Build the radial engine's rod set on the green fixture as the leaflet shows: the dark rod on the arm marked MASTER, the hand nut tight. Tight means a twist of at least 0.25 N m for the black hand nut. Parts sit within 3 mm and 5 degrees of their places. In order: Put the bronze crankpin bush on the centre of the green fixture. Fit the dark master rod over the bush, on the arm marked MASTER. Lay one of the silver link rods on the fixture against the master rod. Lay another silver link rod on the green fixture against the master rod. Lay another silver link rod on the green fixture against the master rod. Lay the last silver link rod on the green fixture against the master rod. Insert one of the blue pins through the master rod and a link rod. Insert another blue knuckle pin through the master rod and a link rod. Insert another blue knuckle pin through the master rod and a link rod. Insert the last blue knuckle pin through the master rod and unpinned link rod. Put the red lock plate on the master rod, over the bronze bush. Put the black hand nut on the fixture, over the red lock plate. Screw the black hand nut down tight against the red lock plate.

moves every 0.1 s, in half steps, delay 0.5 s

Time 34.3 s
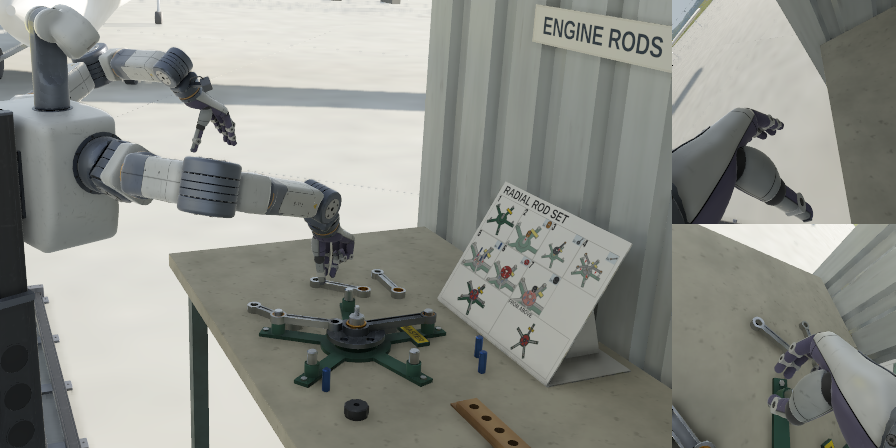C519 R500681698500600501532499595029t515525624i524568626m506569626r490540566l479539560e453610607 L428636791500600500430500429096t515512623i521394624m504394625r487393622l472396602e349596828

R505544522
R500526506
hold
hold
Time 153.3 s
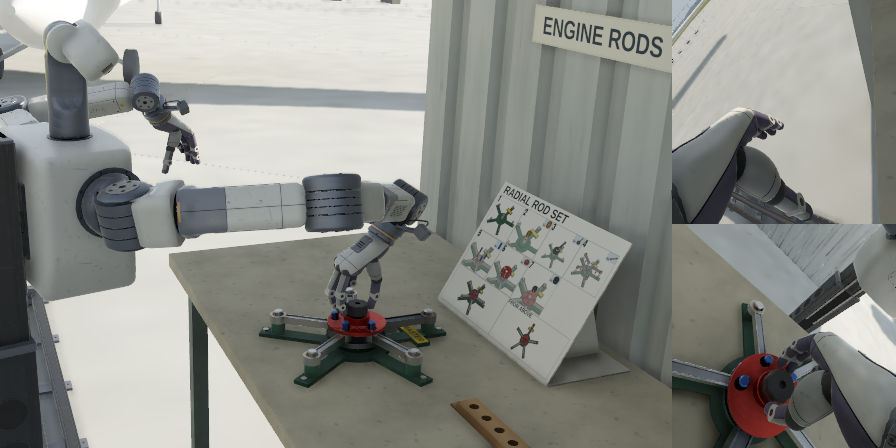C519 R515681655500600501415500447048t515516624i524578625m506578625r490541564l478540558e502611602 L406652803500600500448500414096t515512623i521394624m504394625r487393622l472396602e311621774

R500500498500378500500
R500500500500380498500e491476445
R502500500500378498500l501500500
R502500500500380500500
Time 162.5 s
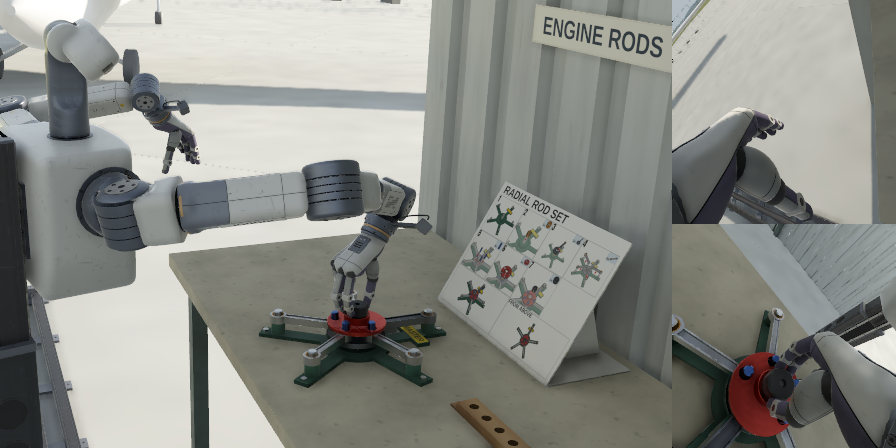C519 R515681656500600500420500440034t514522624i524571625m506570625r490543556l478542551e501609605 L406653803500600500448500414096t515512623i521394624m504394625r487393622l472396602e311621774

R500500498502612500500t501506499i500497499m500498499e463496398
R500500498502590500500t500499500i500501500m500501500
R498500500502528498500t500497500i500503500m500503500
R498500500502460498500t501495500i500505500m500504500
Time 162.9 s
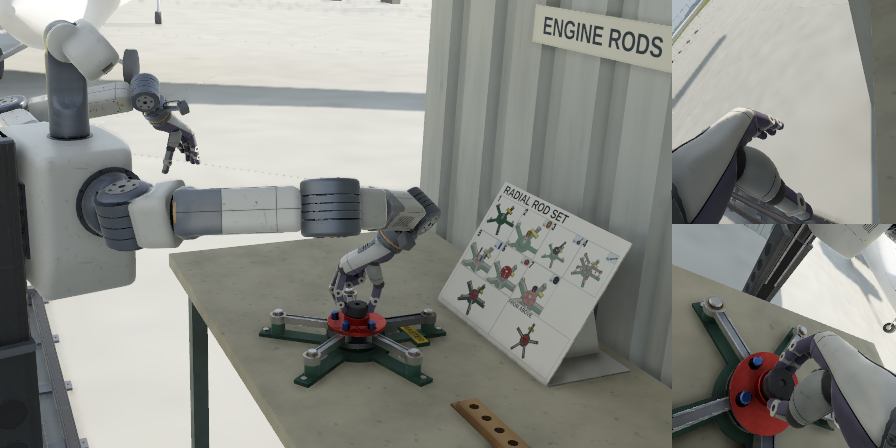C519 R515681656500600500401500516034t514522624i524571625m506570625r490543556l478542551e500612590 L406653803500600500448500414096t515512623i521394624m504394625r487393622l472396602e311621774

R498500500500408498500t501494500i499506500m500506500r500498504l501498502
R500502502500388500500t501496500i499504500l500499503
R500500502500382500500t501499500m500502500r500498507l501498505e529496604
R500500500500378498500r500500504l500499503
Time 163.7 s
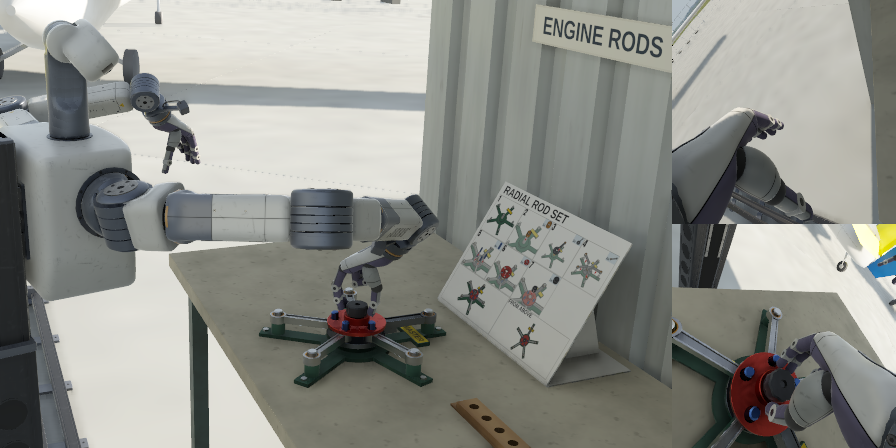C519 R515681655500600500410500543048t514515624i524578625m507578625r490541559l478541553e498612582 L406652803500600500448500414096t515512623i521394624m504394625r487393622l472396602e311621774

R500498498500378500500r500500502l500500502
R500500498500378500500
R500500498500380498500r500499501e496474506
R500500498498380498500l501499501
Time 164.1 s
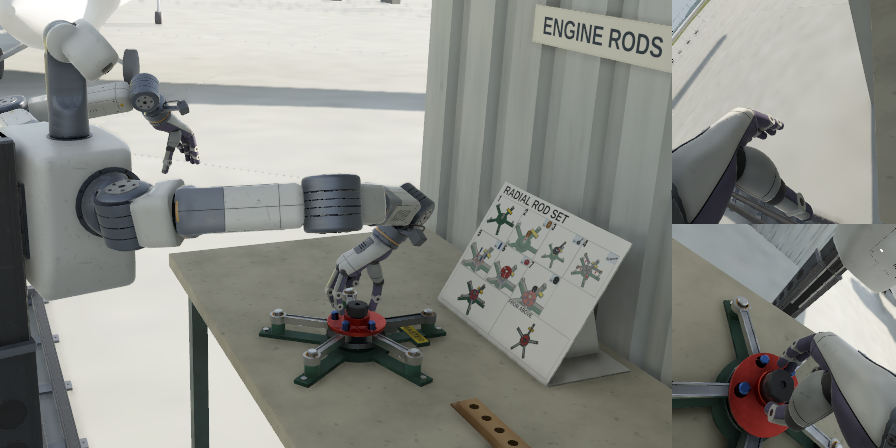C519 R515681655500600501406500467047t515516624i523578625m507578625r490541563l478540556e501611599 L406652803500600500448500414096t515512623i521394624m504394625r487393622l472396602e311621774

R500498500498382498500
R500500500498382500500
R502500500500378500500e491476447
R502500498500378500500
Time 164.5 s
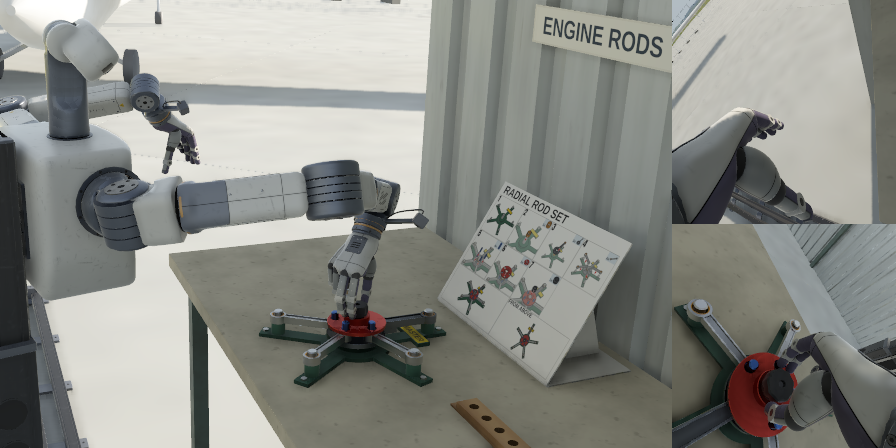C519 R515681655500600501459501409047t515516624i523578625m507578625r490541565l478540559e501608606 L406653803500600500448500414096t515512623i521394624m504394625r487393622l472396602e311621774

R500500500500380500500
R498500500500380500500e484520393
R500500500500380500500
R502500500502382498500t500505500i500495500m500495500e465548366
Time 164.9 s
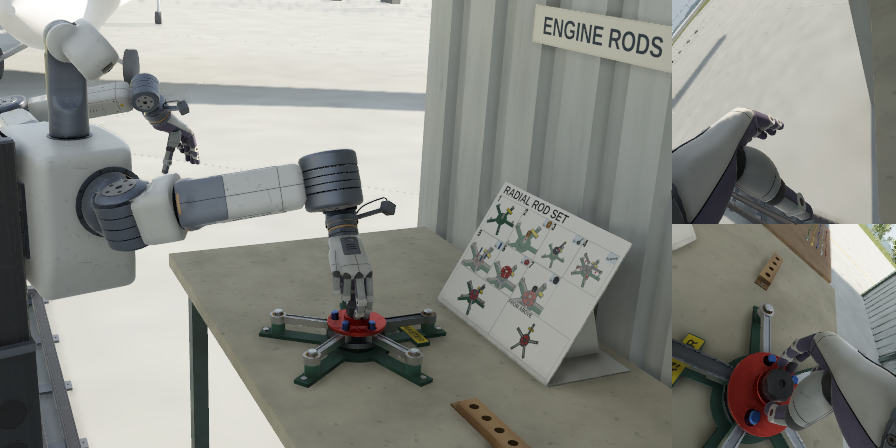C519 R515681655500600500537500407047t515516624i523578625m507578625r490540566l479539560e500603603 L406653803500600500448500414096t515512623i521394624m504394625r487393622l472396602e311621774

R502498500502390498500
R502498498502408498500m500495500
R502498500500442498500t500504500i500495500m500495500
R500500500500474500500t500504500i501500500m500499500
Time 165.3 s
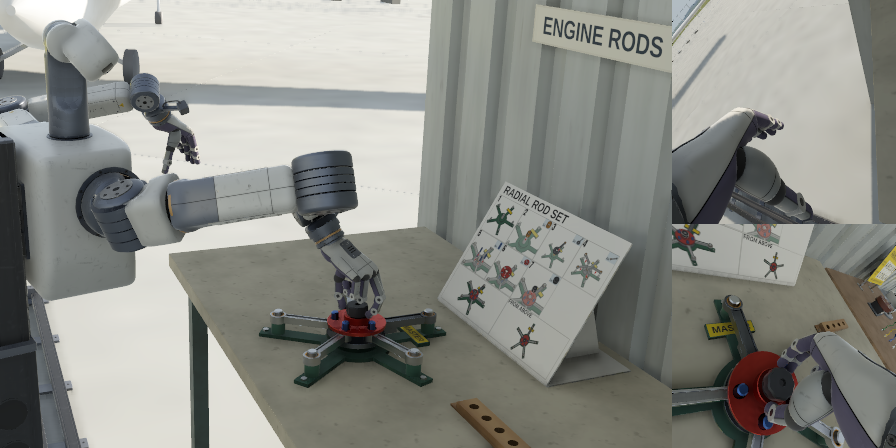C519 R515681655499600500593501462047t515516624i523578625m507578625r490540566l479539560e498602588 L406652803500600500448500414096t515512623i521394624m504394625r487393622l472396602e311621774

R500500502t500499500
Rt500507498i500496499m500496498r500500499l500500499
Rt501515496i499492498m500491497r500500497l500500497
R500502500502518500500t501515497m500492498l501500497
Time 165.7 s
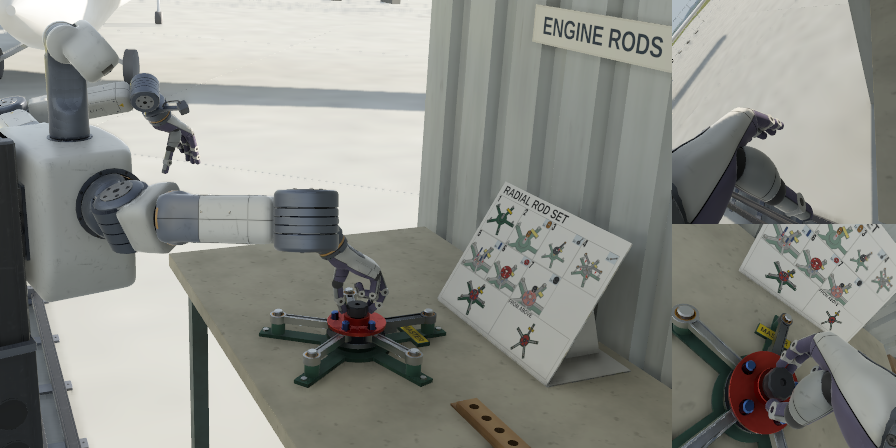C519 R515681655500600500594500533039t515520624i523574625m506573625r490540566l479539560e491609566 L406652803500600500448500414096t515512623i521394624m504394625r487393622l472396602e311621774

R500500500500550500500i499493499m500492498r500500497
R500500500500582502500r500500497l501501497
R500500500500604502500e541476602
R500500500500616500500r500500497
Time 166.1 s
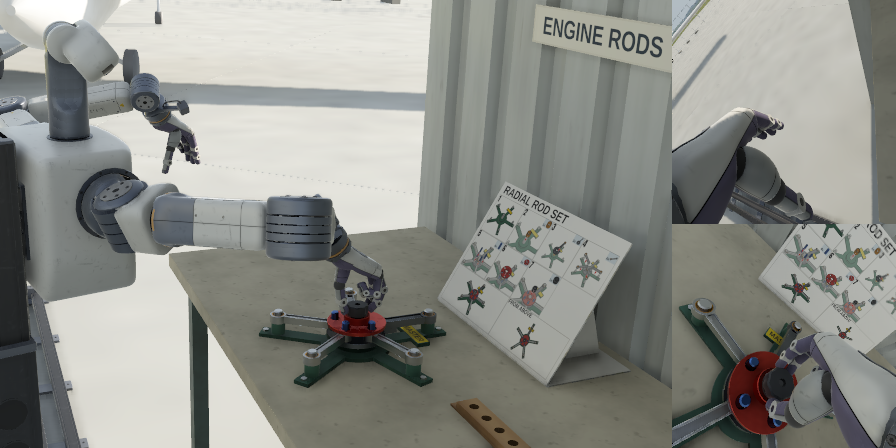C519 R515681655500600500590500544038t515520624i524574625m506573625r490540566l479539560e489610563 L406652803500600500448500414096t515512623i521394624m504394625r487393622l472396602e311621774

R500500498498620500500t502516497i499493499m500491498r500500497l500500498
R500502498498622500500t502518496i498492498m500491497l500500498
R500500498498622502500t502516497i499493499r500501497l500500498e519506593
R498500498500622502500t502514497i499495499m499493498l500501498e510492585
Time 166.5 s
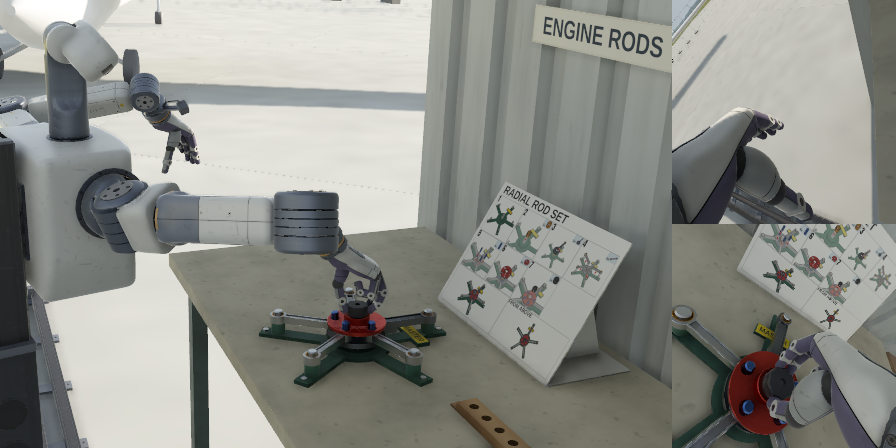C519 R515681655499600501600501509035t515522624i524572625m506572625r490540562l479539556e495608575 L406652803500600500448500414096t515512623i521394624m504394625r487393622l472396602e311621774

R498502498500620502500e502476574
R498500498500618500500t502516497i499494499r499501499
R500500500498620500500t502518496i498493499m500493498l500501499e502504538
R500502498500620502500t502521495i498492498m500492497r499502499
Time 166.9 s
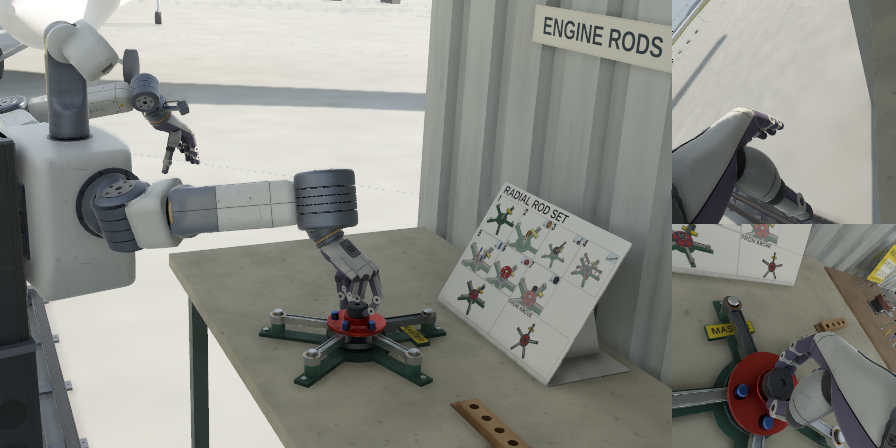C519 R515681655500600501583501444035t515522624i524571625m507571625r490540559l479540553e499607590 L406653803500600500448500414096t515512623i521394624m504394625r487393622l472396602e311621774

R500502498500620502500
R498502498500620500500i499491498m500491497
R498500498500620500500
R498500498502620500500e501516452
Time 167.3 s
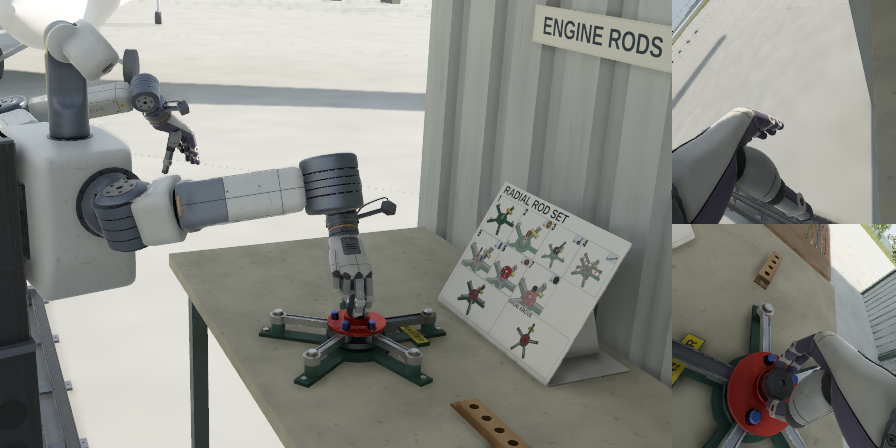C519 R515681655500600501517501401035t515521624i524571625m506570625r490541557l479541551e501605605 L406653803500600500448500414096t515512623i521394624m504394625r487393622l472396602e311621774

R498500498502622500500
R498502498502616500500
R498502498502604502500
R498500498502586502500
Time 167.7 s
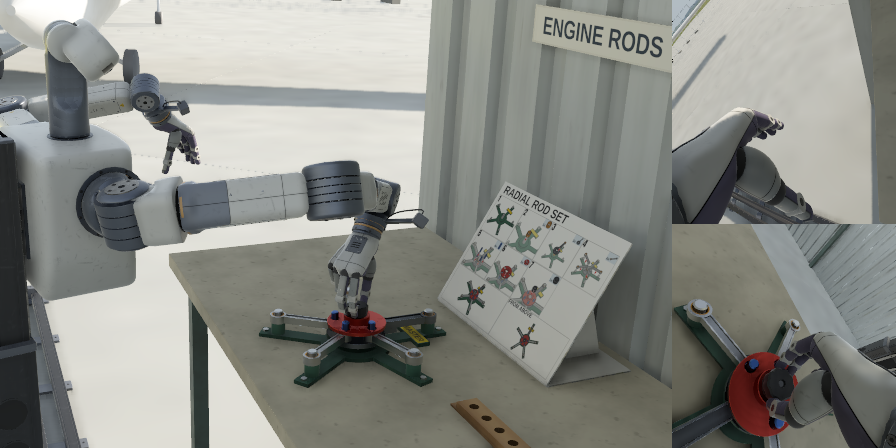C519 R515681656500600500434500425034t515521624i524571625m506570625r490542556l478542551e502610605 L406653803500600500448500414096t515512623i521394624m504394625r487393622l472396602e311621774

R498500498502568500500
R498500498502558500500
R498500500502560498500
R498500500500562500500
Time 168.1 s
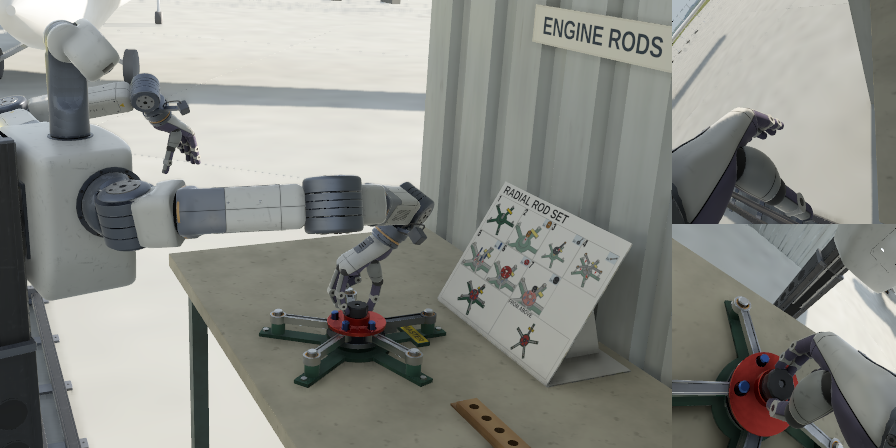C519 R515681656500600500401500484034t515521624i524570625m506570625r490542556l478542551e501612596 L406653803500600500448500414096t515512623i521394624m504394625r487393622l472396602e311621774

R500500500500564498500t507522494i498493498
R500500500502562500500
R500500500502556498500t509521495
R498500500502542500500t505511498i499496499m500495498
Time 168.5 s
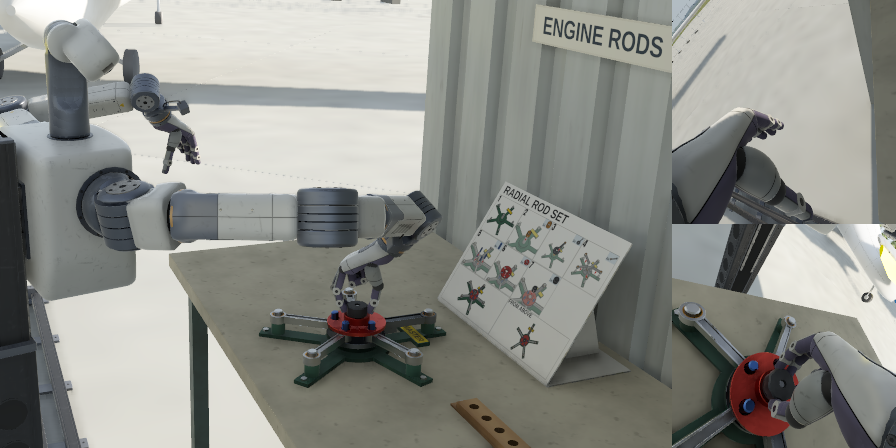C519 R515681656500600500406500533034t512521624i524570625m506570625r490542556l478542551e499613585 L406653803500600500448500414096t515512623i521394624m504394625r487393622l472396602e311621774

Rt500499500i500499500m500499500
R498500500500508500500t499497500i500502500m500502500
Rt500496500i500504500m500504500
R500500500t502495500i500506500m500506500r500499502l500499501
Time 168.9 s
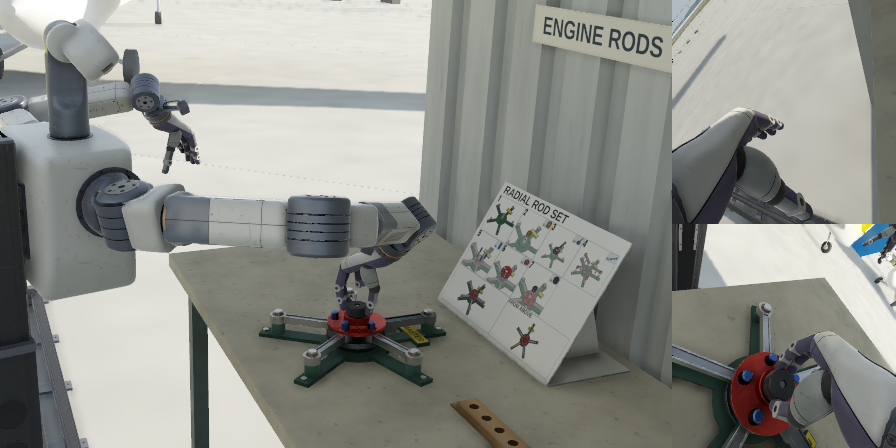C519 R515681655500600500427500568034t511522624i525571625m506571625r490542556l478542551e495614575 L406652803500600500448500414096t515512623i521394624m504394625r487393622l472396602e311621774

Rt504496500i500505500m500505500r501497503l500498505
Rt503498500r500498506l500499504
Rt503500500i499501500r500499504l501498504
R500500500500486500500r500500503l501499504
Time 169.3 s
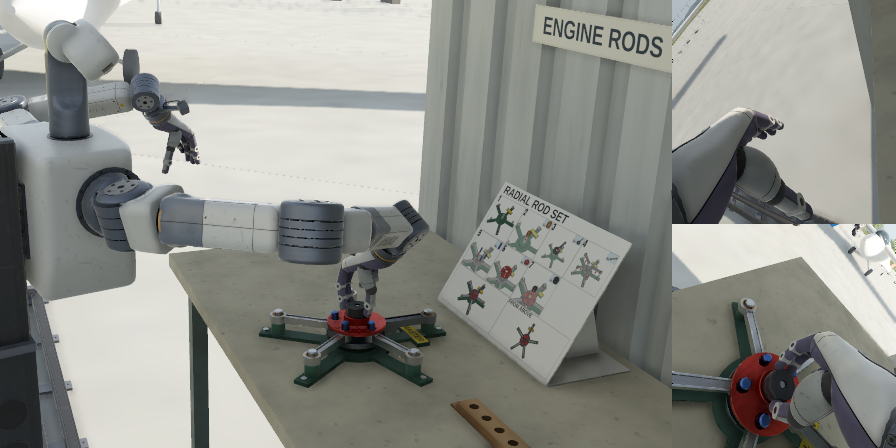C519 R515681656499600500441499580037t510520624i525571625m506572625r490542556l478542551e493614570 L406652803500600500448500414096t515512623i521394624m504394625r487393622l472396602e311621774

R500500500500460498500r500500502l501499504
R500500502500432498500r500500502l500501503e525498559
R500502502500412500500r500500502l500500502
R500500502500404500500r500500502
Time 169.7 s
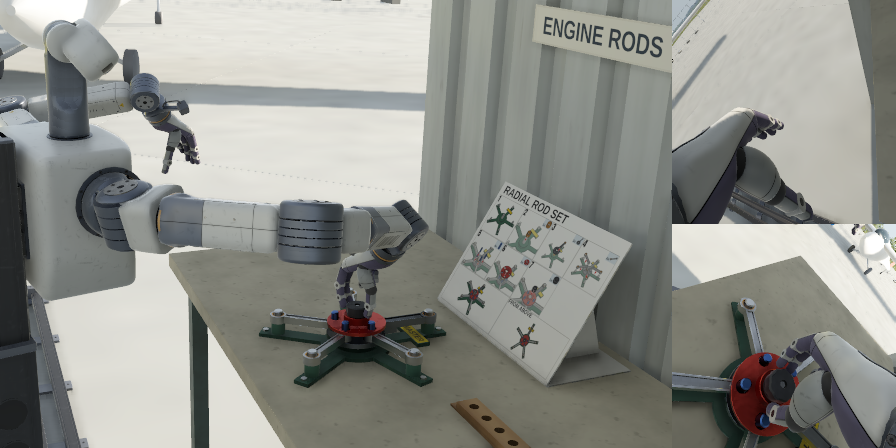C519 R515681655500600500441500581047t513515624i525577625m506578625r490540559l478540554e493614570 L406652803500600500448500414096t515512623i521394624m504394625r487393622l472396602e311621774

R500500502500402500500r500500502
R500500500498406500500t500504500i500496500m500495500r500500502e518490583
R500500500498414500500
R500500500498436500500t500504500
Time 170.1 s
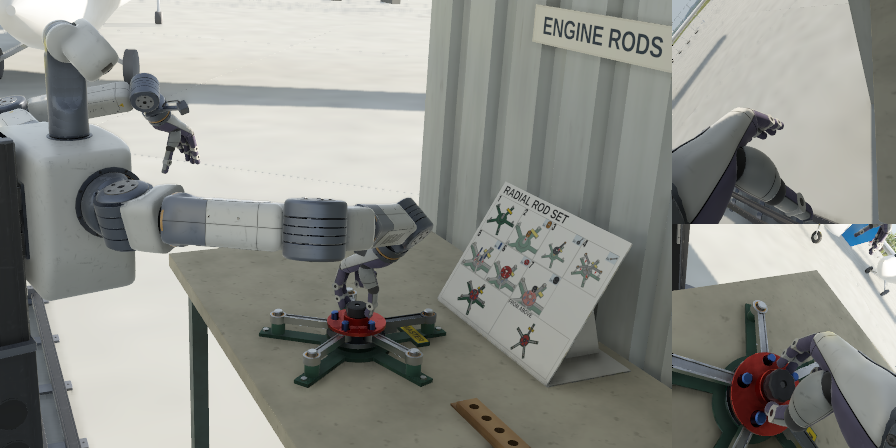C519 R515681655501600500424500565047t515516624i524577625m506578625r490540563l479539558e496614575 L406652803500600500448500414096t515512623i521394624m504394625r487393622l472396602e311621774

R498500500500466500500t500504500i500496500m500495500
R500500500t500499500
Ri500496500m500495500
Rt500500501i500501500m501500500
